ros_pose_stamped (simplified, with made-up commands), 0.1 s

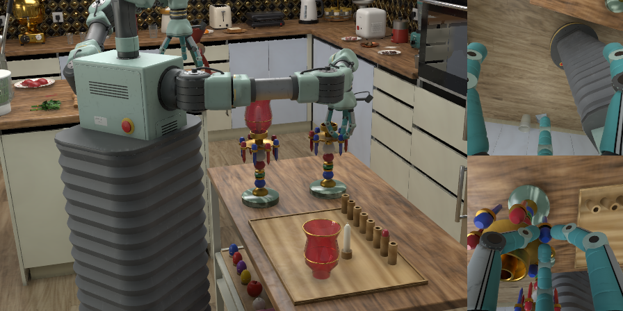R 549 -428 230, 0 0 -100, -99 -17 0, 18, tips 0 -16 146, 15 8 146, -16 9 146. L 432 135 449, 0 0 -100, 0 -100 0, 142, tips 0 82 147, 71 -41 147, -71 -41 147. Base. Camera -1266 -1237 883, 77 53 -34, 55 -83 -4
right_pose: {position: {x: 0.5485, y: -0.4281, z: 0.2296}, orientation: {x: -0.763, y: 0.646, z: 0.001, w: 0.001}}
right_gripper: {position: 0.0183}
right_thumb: {thumb_x: 0.0000, thumb_y: -0.0163, thumb_z: 0.1461}
right_index: {index_x: 0.0146, index_y: 0.0081, index_z: 0.1461}
right_middle: {middle_x: -0.0163, middle_y: 0.0085, middle_z: 0.1463}
left_pose: {position: {x: 0.4323, y: 0.1351, z: 0.4485}, orientation: {x: -1.000, y: -0.001, z: 0.001, w: 0.001}}
left_gripper: {position: 0.1421}
left_thumb: {thumb_x: 0.0000, thumb_y: 0.0820, thumb_z: 0.1466}
left_index: {index_x: 0.0711, index_y: -0.0410, index_z: 0.1465}
left_middle: {middle_x: -0.0711, middle_y: -0.0410, middle_z: 0.1465}
base: {forward: 0.0000, left: 0.0000, turn_left: 0.000}

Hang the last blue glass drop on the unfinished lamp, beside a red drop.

right_pose: {position: {x: 0.5365, y: -0.4387, z: 0.2519}, orientation: {x: -0.763, y: 0.646, z: 0.001, w: 0.001}}
right_gripper: {position: 0.0224}
right_thumb: {thumb_x: 0.0000, thumb_y: -0.0193, thumb_z: 0.1461}
right_index: {index_x: 0.0163, index_y: 0.0095, index_z: 0.1462}
right_middle: {middle_x: -0.0171, middle_y: 0.0098, middle_z: 0.1464}
left_pose: {position: {x: 0.4320, y: 0.1354, z: 0.4486}, orientation: {x: -1.000, y: -0.001, z: 0.001, w: 0.000}}
base: {forward: -0.0002, left: 0.0000, turn_left: 0.000}
